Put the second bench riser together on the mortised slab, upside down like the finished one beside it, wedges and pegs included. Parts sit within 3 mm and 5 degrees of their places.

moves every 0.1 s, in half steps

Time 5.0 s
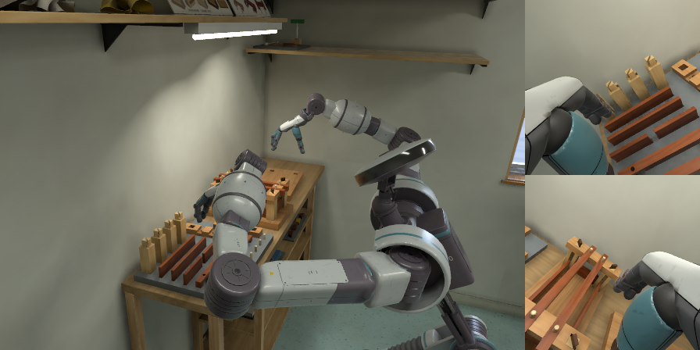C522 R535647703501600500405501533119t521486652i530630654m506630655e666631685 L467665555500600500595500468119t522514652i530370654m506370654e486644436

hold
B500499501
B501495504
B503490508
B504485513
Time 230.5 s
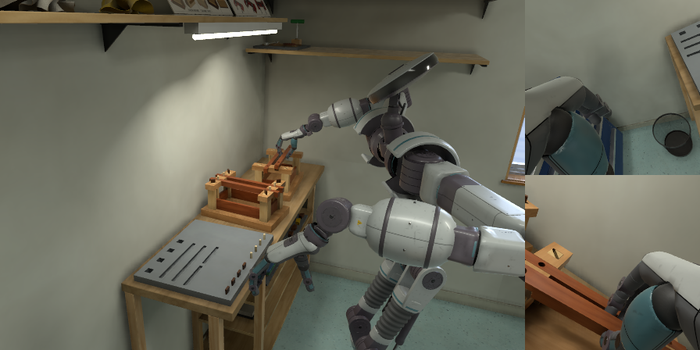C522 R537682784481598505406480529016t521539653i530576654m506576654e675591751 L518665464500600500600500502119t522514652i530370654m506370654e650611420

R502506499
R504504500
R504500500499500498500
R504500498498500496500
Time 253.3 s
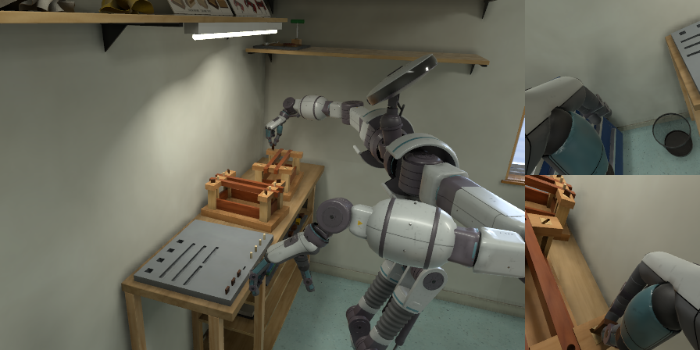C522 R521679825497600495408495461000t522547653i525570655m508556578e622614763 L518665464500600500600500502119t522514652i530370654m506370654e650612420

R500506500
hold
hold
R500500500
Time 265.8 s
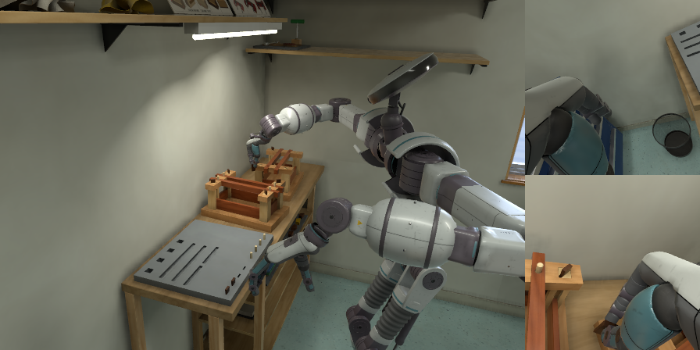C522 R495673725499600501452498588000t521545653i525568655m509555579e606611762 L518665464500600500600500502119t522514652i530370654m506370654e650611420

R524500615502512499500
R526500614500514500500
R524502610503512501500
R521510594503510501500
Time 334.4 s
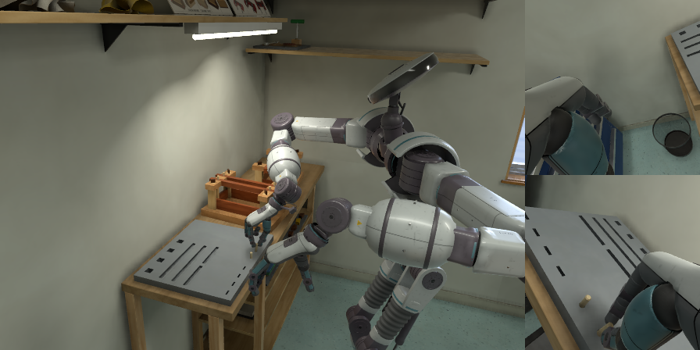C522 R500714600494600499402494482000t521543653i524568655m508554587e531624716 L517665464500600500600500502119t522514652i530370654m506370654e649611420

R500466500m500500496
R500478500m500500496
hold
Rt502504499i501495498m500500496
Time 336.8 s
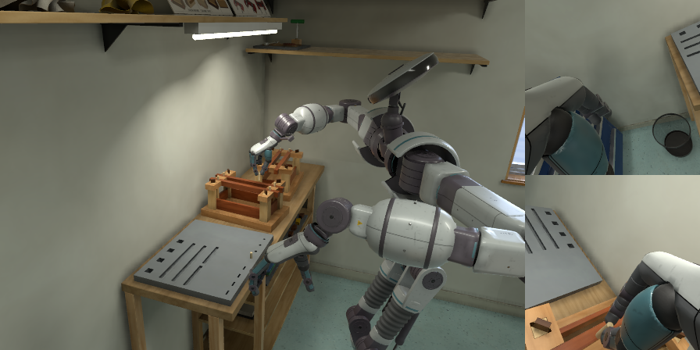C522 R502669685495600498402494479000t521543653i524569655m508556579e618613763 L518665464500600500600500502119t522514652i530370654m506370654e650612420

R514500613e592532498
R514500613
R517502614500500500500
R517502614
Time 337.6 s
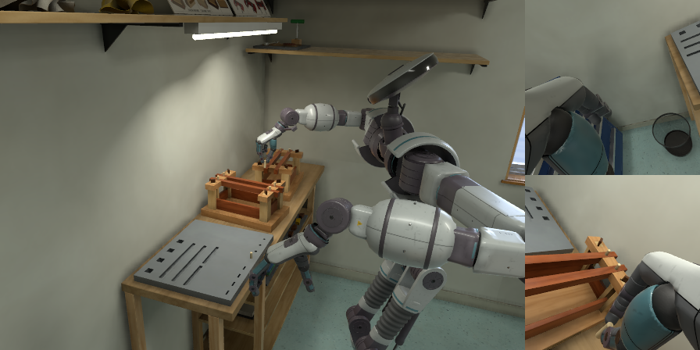C522 R509671731495600496403494478000t521543653i524569655m508556579e647623761 L518665464500600500600500502119t522514652i530370654m506370654e649612420

R521508612e536514492
R519512609e528512493
R517524592e513508496
R513526569e512508497
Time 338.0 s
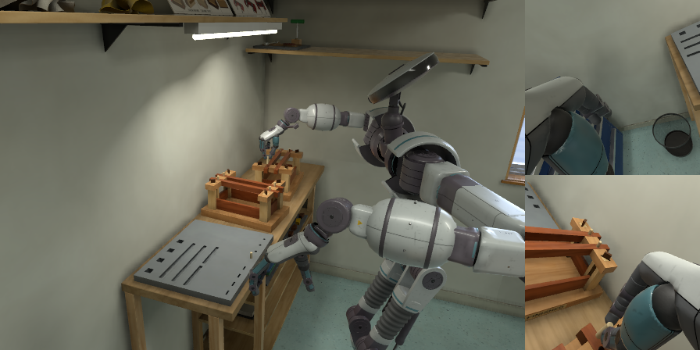C522 R512674751494600496403493477000t521543653i524569655m508556579e652625759 L518665464500600500600500502119t522514652i530370654m506370654e650611420

R507522537e504506498
R502512513e500498500
Re498496501
R499500498
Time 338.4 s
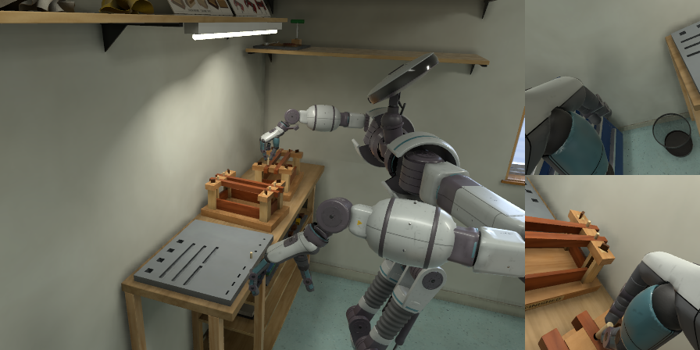C522 R513676755494600496403493477000t521543653i524569655m508556579e653626759 L517665464500600500600500502119t522514652i530370654m506370654e650612420

hold
hold
R500506500501498502500
R500510500
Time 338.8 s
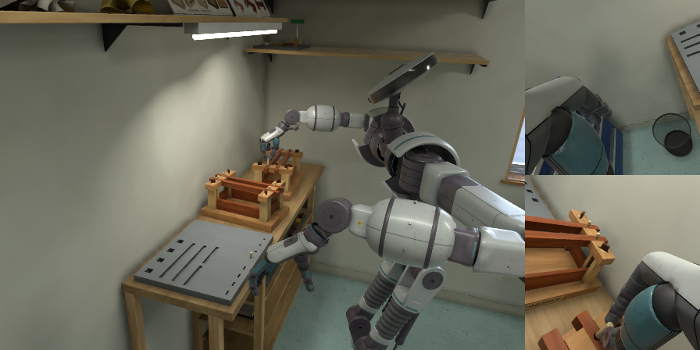C522 R513677754494600497403493476000t521543653i524569655m508556579e653626759 L518665464500600500600500502119t522514652i530370654m506370654e649611420

R502514499
R502512499
R500508500
hold
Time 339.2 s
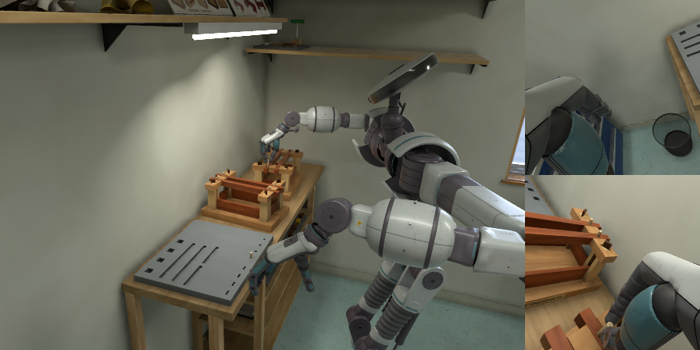C522 R513679754494600496403493476000t521543653i524569655m508556579e653626759 L518665464500600500600500502119t522514652i530370654m506370654e649611420

hold
hold
R500508500
R500518500498500501500t501505499i501495498
R501524502t500502500i500498500
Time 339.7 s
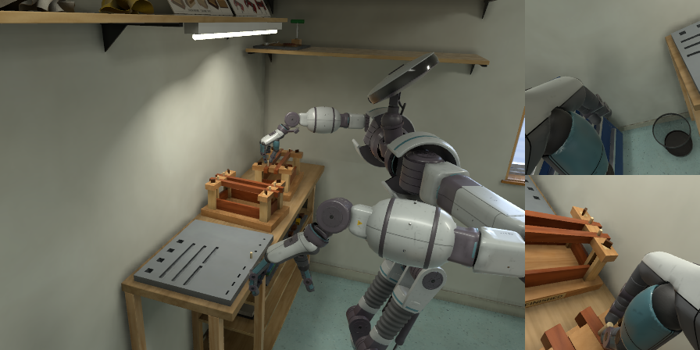C522 R513681754493600496403493476000t521543653i524569655m508556579e653626759 L518665464500600500600500502119t522514652i530370654m506370654e649611420

R501522502t500499500i500501500
R500514500
Rt500499500i500501500
Rt500498500i500501500
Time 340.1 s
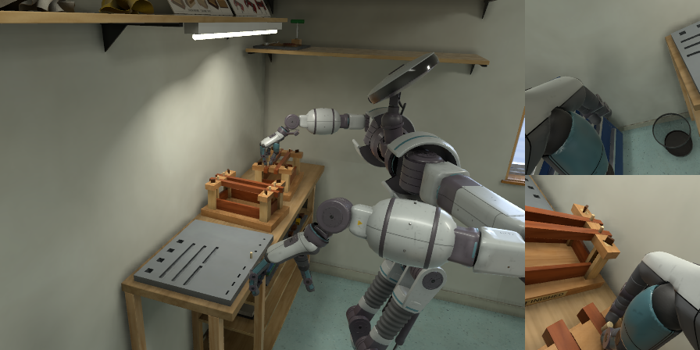C522 R513683755493600496403492476000t521542653i524571656m508556579e653625759 L518665464500600500600500502119t522514652i530370654m506370654e649611420

Rt500496500i499503500
Rt501493500i499507499m500499503
Rt501492500m500497505
Rt501491501m500499509
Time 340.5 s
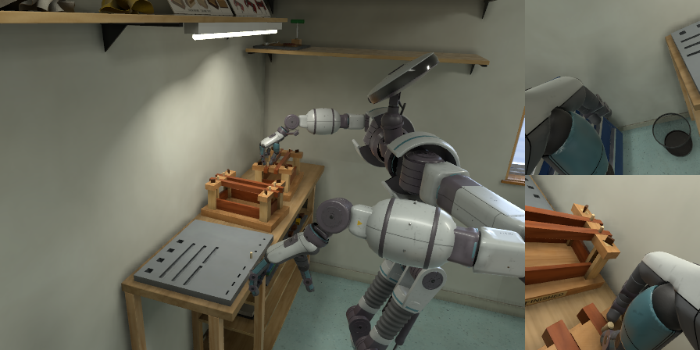C522 R513683754493600496403492476005t521540652i524576655m509554582e653625759 L518665464500600500600500502119t522514652i530370654m506370654e649611420

Rt501492501m500501506
Rt500493501m500500504
Rt500494502m500500503
Rt500494502i500499500m500500503
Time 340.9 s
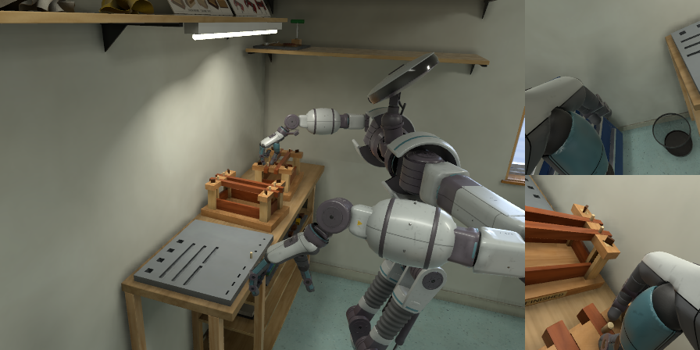C522 R513683754493600496403492476010t522536653i523578655m509554589e653625759 L518665464500600500600500502119t522514652i530370654m506370654e649611420

R502498499t500497501i500501500m500501504
R504474494t500500501e504506498
R502450481e504504498
R496452446t500503500
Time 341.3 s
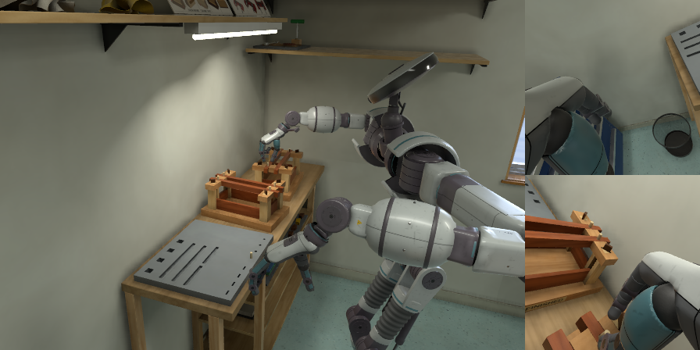C522 R513678753493600496403492476012t522534654i523579655m509555593e654626759 L517665464500600500600500502119t522514652i530370654m506370654e649611420

R492476409e495492503
R487494386e487492504
R484498383500502500500e478492506
R485500385e470490508
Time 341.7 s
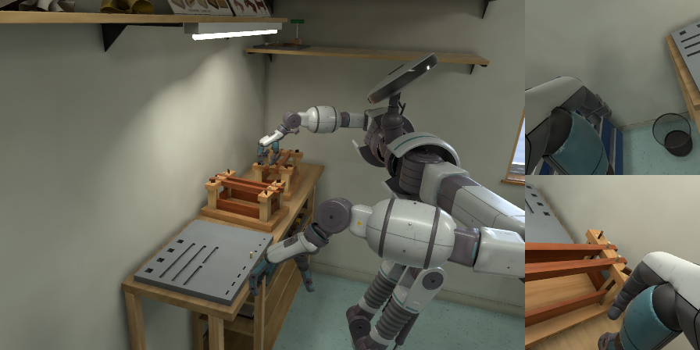C522 R511675732493600496403493477011t522536654i523579655m509555593e651624760 L518665464500600500600500502119t522514652i530370654m506370654e649612420

R487500386e461488507
R487498386500500500500e456484510
R489504385e447484510
R487498384500502500500e441478511
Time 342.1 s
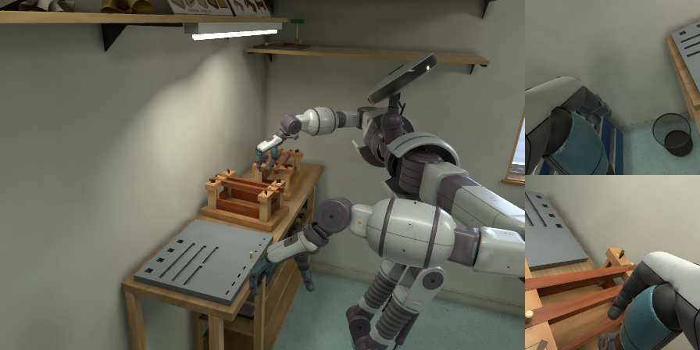C522 R508675706493600497403493478011t522536654i523579655m509555593e642621762 L518665464500600500600500502119t522514652i530370654m506370654e649612420

R488500384e431476509
R487498384e421474507
R487500386500500500500e409472504
R487498386
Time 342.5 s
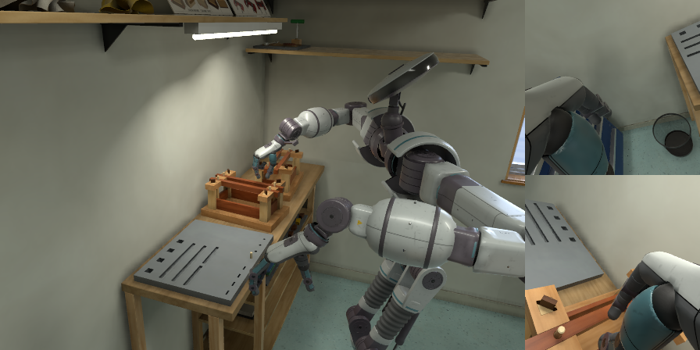C522 R506675682494600498402493479011t522536654i523579655m509555593e626616763 L518665464500600500600500502119t522514652i530370654m506370654e649611420

R487500384500502500500
R487500384
R487500384e372462477
R487502384e365456467
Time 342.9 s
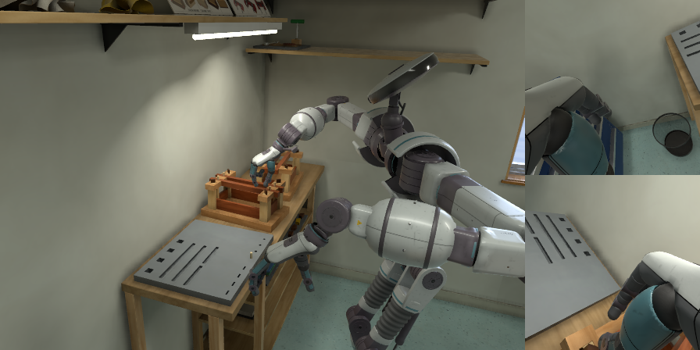C522 R503675659493600498402493480011t522536654i523579655m509555593e602609761 L518665464500600500600500502119t522514652i530370654m506370654e649611420

R487500384500500500500e364460461
R489506385e362470449
R488510388500502500500e362476440
R489520394e370484434
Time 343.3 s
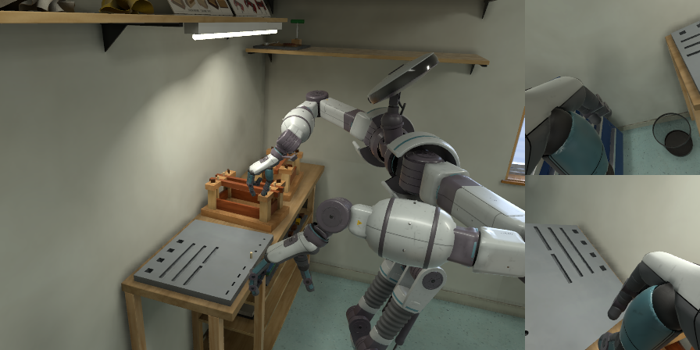C522 R501676636493600498402493481010t522536654i523579655m509555593e573601751 L518665464500600500600500502119t522514652i530370654m506370654e649611420

R489532403e382496430
R491542411500500500500e393506429
R492554419e402518430
R492556424500500500500e412526432
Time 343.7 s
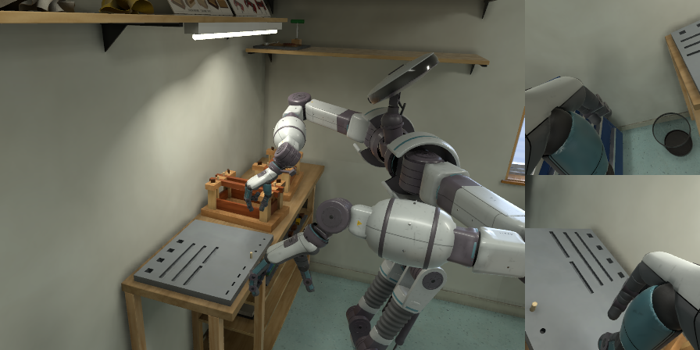C522 R499685618494600499402494481010t522536654i523579655m509555593e550602736 L518665464500600500600500502119t522514652i530370654m506370654e649612420

R491556427e420530430
R492560428500502500500e426536429
R492558428e432538428
R494560427e438542426
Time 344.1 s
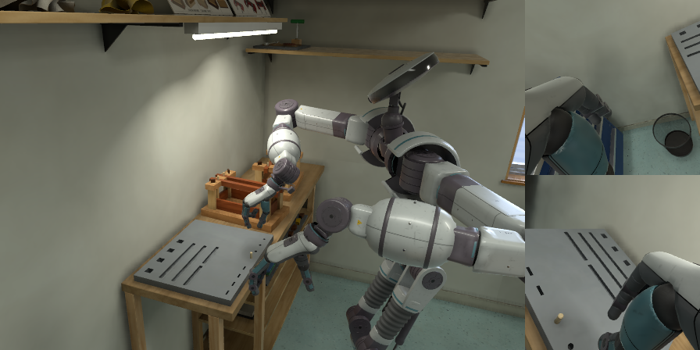C522 R497697603494600499402494482010t522536654i523579655m509555593e534609721 L518665464500600500600500502119t522514652i530370654m506370654e649611420

R493562430500500500500e442546426
R492560428e447546426
R493556435e455544429
R495534458
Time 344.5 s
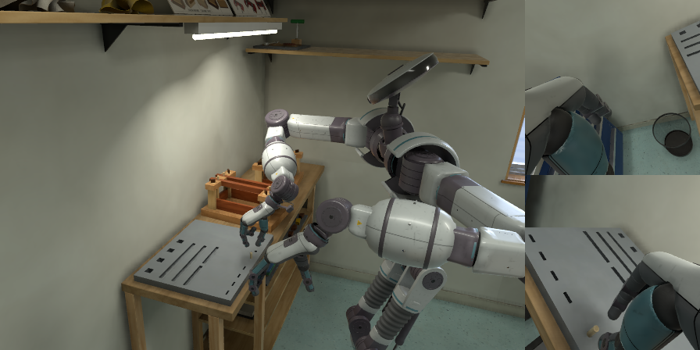C522 R495709589494600500402494482010t522536654i523579655m509555593e523618705 L517665464500600500600500502119t522514652i530370654m506370654e649612420

R499512485
R502500499
hold
hold
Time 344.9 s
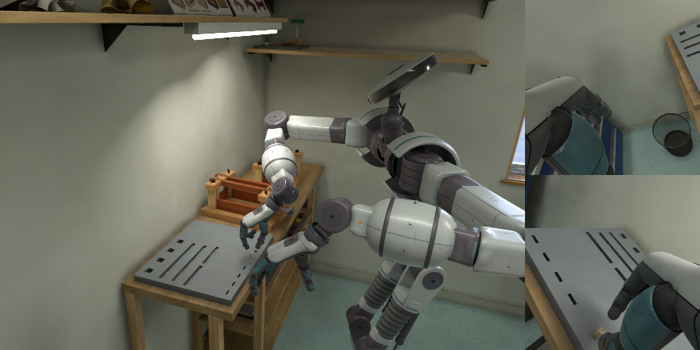C522 R496710588494600499402494482010t522536654i523579655m509555593e522620703 L518665464500600500600500502119t522514652i530370654m506370654e650612420

hold
R497514499
R498528501t500503500i500499500
R498538501499502498500t499506500i500496500
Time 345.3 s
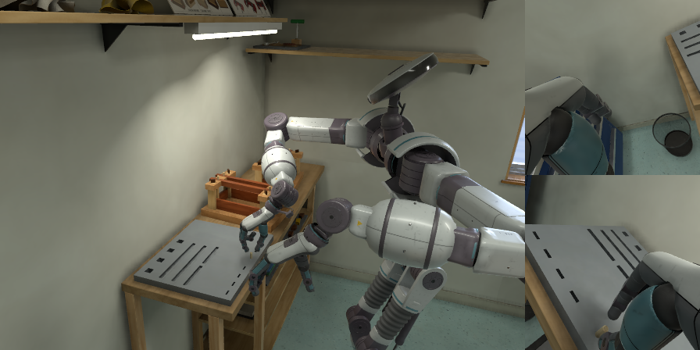C522 R495713588494600499402494482009t522538654i523579655m509555593e522622703 L518665464500600500600500502119t522514652i530370654m506370654e649612420

R498534501e499518494
R498524501500500500500t500506500i501495500
Rt500506500i500495500
R500504500t500506500i500495500
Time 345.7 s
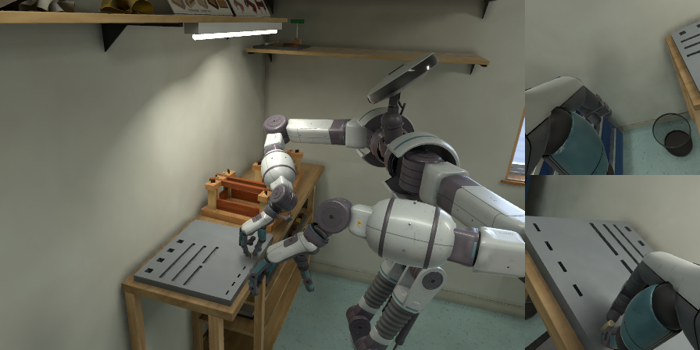C522 R495718588495600499402495483000t521545654i524573655m509555593e522624702 L517665464500600500600500502119t522514652i530370654m506370654e649612420

Rt500506500i501495500
Rt500503499i500497499
Rt501506498i501494498m500500497
Rt501507497i501493497m500499496
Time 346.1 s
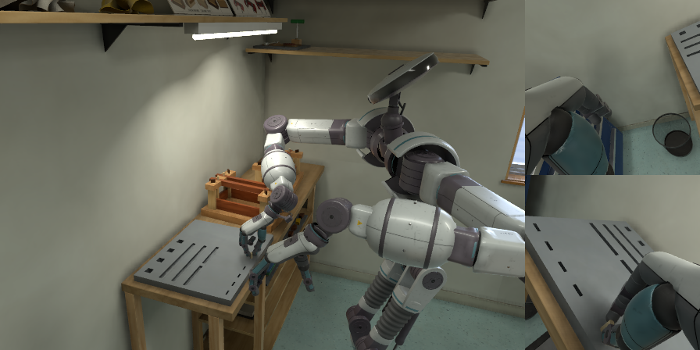C522 R495718588495600499402495483000t521546654i524572655m509555591e522624702 L518665464500600500600500502119t522514652i530370654m506370654e649612420

Rt501509497i501491497
Ri501492498m500500496
R500496500t501508498m500500496
R500484500m500500496
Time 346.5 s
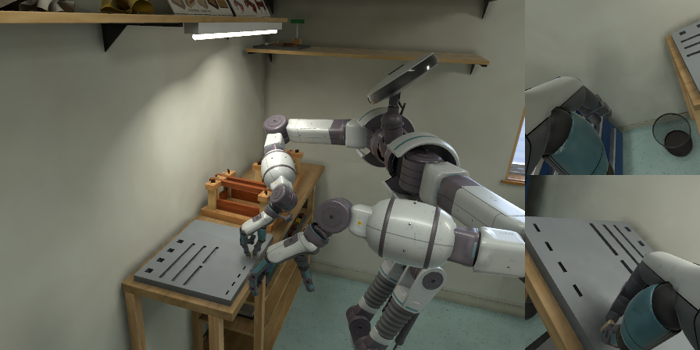C522 R495717588495600499402495483000t521546653i524571655m509554586e522624702 L518665464500600500600500502119t522514652i530370654m506370654e649612420

R500472500m500500496
R500464500
R502468499m500500496e499476503
R500478500
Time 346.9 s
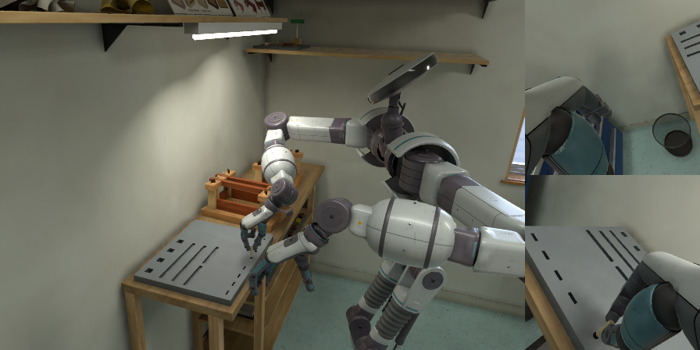C522 R495710588494600499402494483000t521546653i524571655m509554582e522621703 L518665464500600500600500502119t522514652i530370654m506370654e649612420

Rm500501497
hold
hold
R500468533
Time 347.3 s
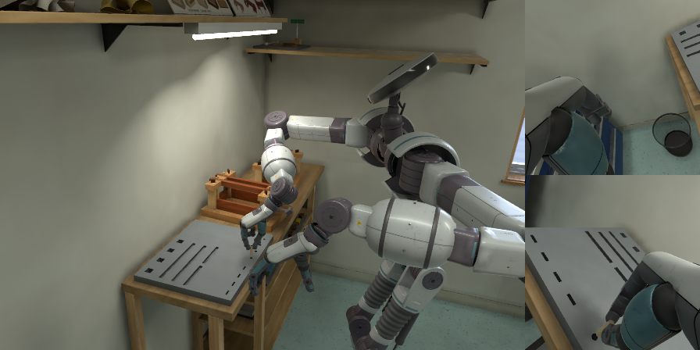C522 R495710589495600499402495483000t521546653i524571655m509555579e522620703 L517665464500600500600500502119t522514652i530370654m506370654e649612420

R503436565e543452570
R501418586e560436589
R504422587e567442588
R502420583500498500500e575446586
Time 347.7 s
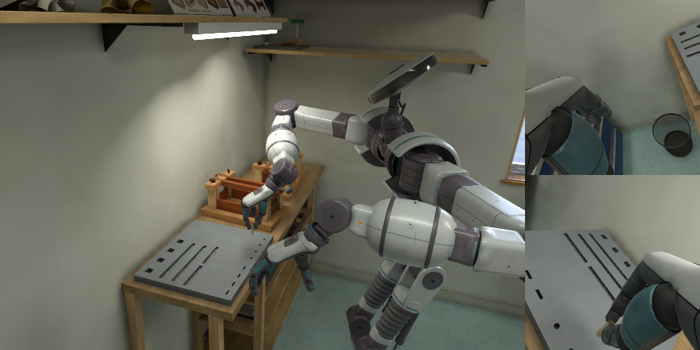C522 R496694606494600499402494483000t521546654i524571655m509555579e533609719 L518665464500600500600500502119t522514652i530370654m506370654e650611420

R501422581e580450584
R501420580e585454579
R502424583e592464576
R500426589e600472574
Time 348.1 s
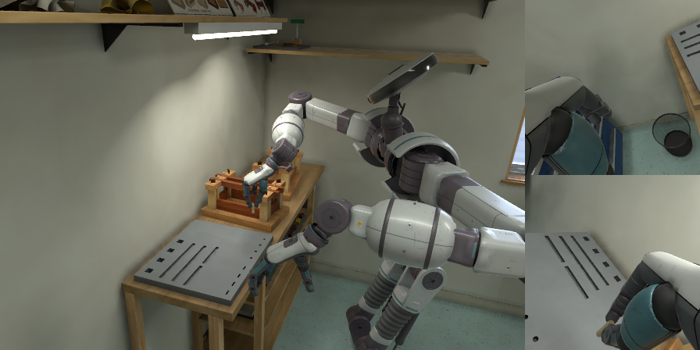C522 R496678622494600499402494482000t521546653i524571655m509555579e550600736 L517665464500600500600500502119t522514652i530370654m506370654e650612420

R504436596500498500500e612482575
R507458603e617500572
R505468608e621512566
R505482613e624524560
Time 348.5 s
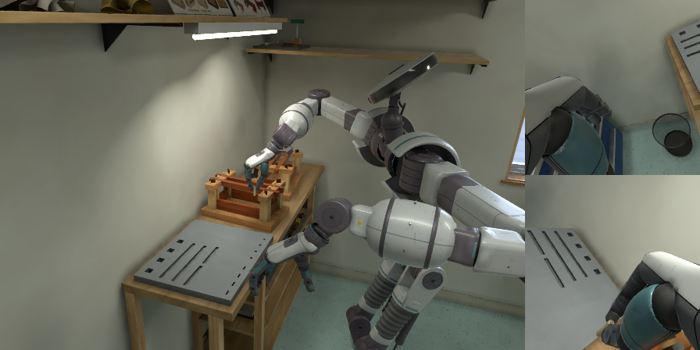C522 R497670641494600498402494481000t521546653i524571655m509555579e574599751 L518665464500600500600500502119t522514652i530370654m506370654e650611420

R508492614500498500500e627532552
R511498615e627536543
R513504614
R514500613
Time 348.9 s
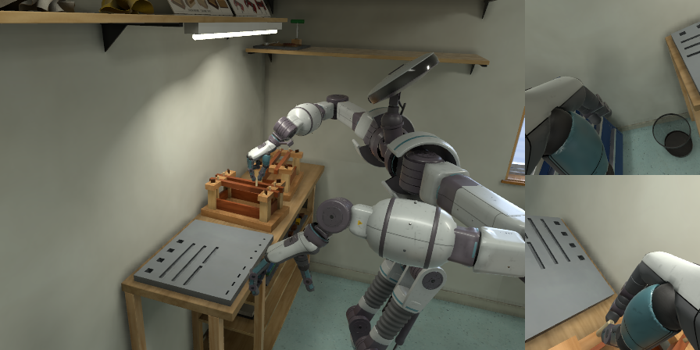C522 R499669664494600498402494480000t521546653i524571655m509555579e600607760 L518665464500600500600500502119t522514652i530370654m506370654e650611420

R521502612t502508498m500501499
R525500612
R530500610500498500500
R533502611e611544495
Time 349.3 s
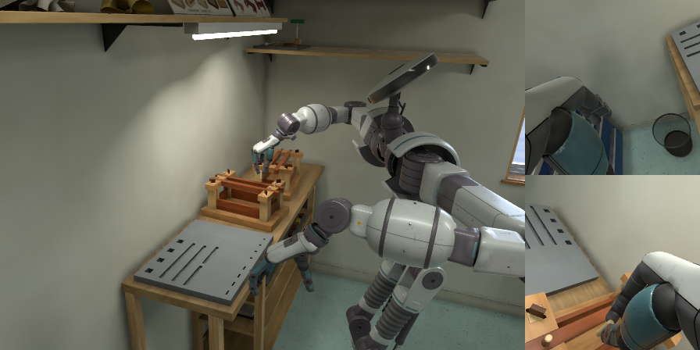C522 R505669690494600498403494479000t521546654i524571655m509556579e624615763 L518665464500600500600500502119t522514652i530370654m506370654e650611420

R535502610e604544494
R535502610e594540488
R536502607e588532484
R538504606e581530483
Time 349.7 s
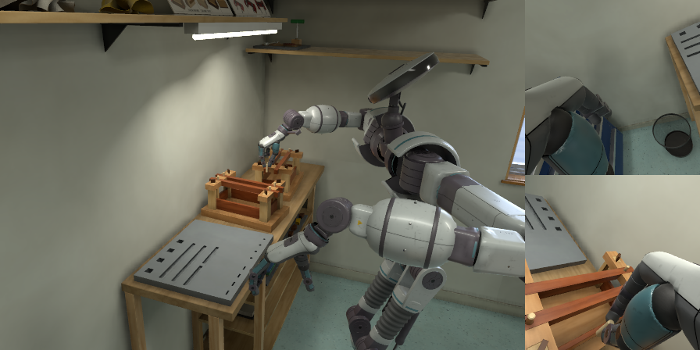C522 R512669712494600497403493478000t521546654i524571655m509556579e645623761 L518665464500600500600500502119t522514652i530370654m506370654e650611420

R540508607502498499500e578528482
R540506607501498502500e570526480
R540508607e559520480
R542514606e553520481
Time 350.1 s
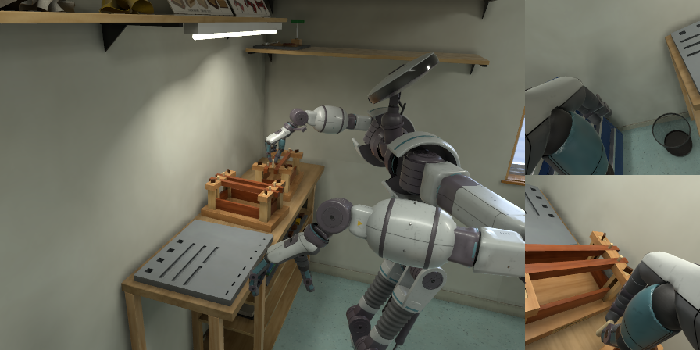C522 R520671734493600497403492477000t521546654i524571655m509556579e659629757 L518665464500600500600500502119t522514652i530370654m506370654e649611420

R540510601e545516483
R534520586e533514486
R524528564e520512490
R513520536
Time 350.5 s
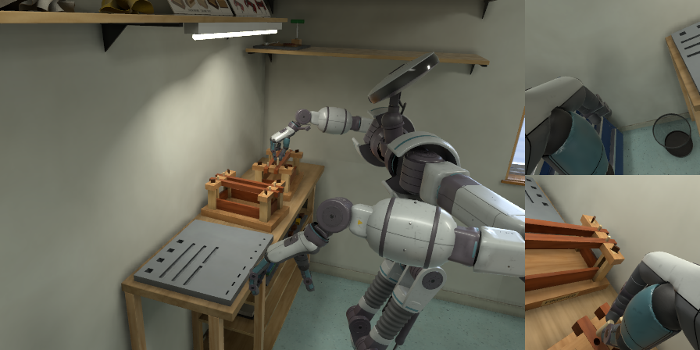C522 R526675750493600497403492477000t521546654i524571655m509556579e667632754 L518665464500600500600500502119t522514652i530370654m506370654e650611420

R506516513502498499500
hold
hold
R499500498
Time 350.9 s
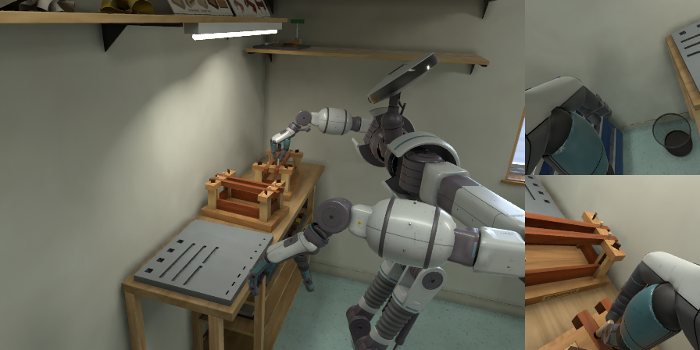C522 R527676751493600497403492476000t521546654i524571655m509556579e667632754 L517665464500600500600500502119t522514652i530370654m506370654e649611420

hold
hold
R500504500501500502500
R500508500502502504500
R500512500
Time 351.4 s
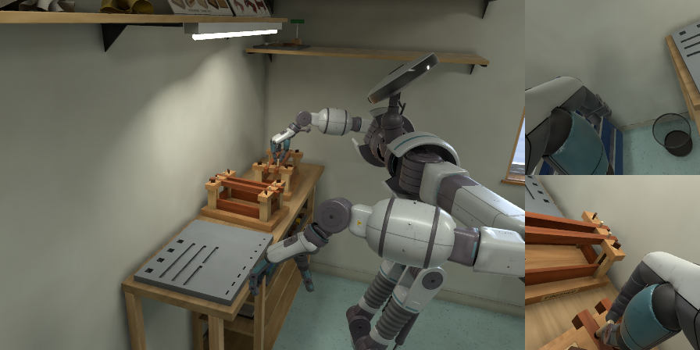C522 R527677751492600498403492477000t521546654i524571655m509556579e668633753 L517665464500600500600500502119t522514652i530370654m506370654e649611420

R500512500
R500510500
hold
hold
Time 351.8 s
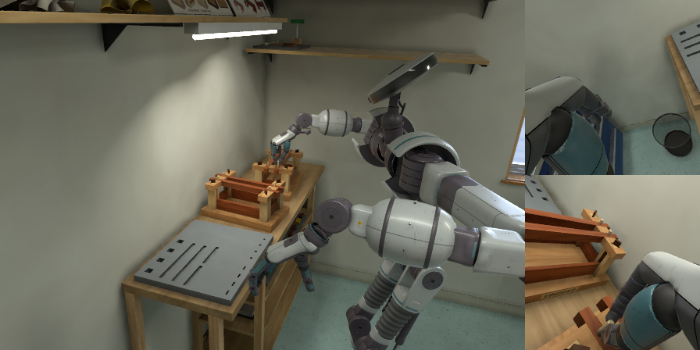C522 R527679751491600498403491477000t521546654i524571655m509556579e668633753 L518665464500600500600500502119t522514652i530370654m506370654e649611420

hold
R500508500
R500518500t502506498i501494498
R499524503497500499500t500502499i500498499
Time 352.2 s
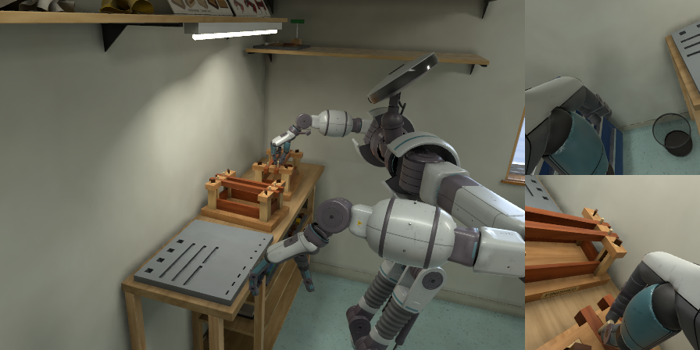C522 R527681751491600498403491477000t521546654i524571655m509556579e668632753 L518665464500600500600500502119t522514652i530370654m506370654e649611420

R499522503t500499500i500501500e496506500
R498514501
Rt500499500i500501500
Ri500501500
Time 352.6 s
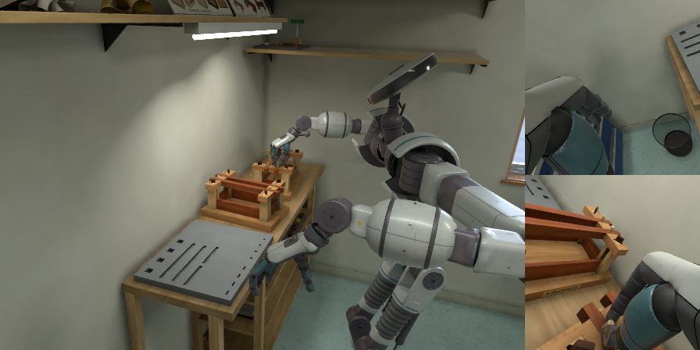C522 R526683751492600497403491477000t521545653i524573655m509556579e668633753 L518665464500600500600500502119t522514652i530370654m506370654e649612420

Rt501496500i500503500
Rt501491500i499506499m500498503
Rt501491500i499505500m500499505
Rt501491501i500502500m500499509
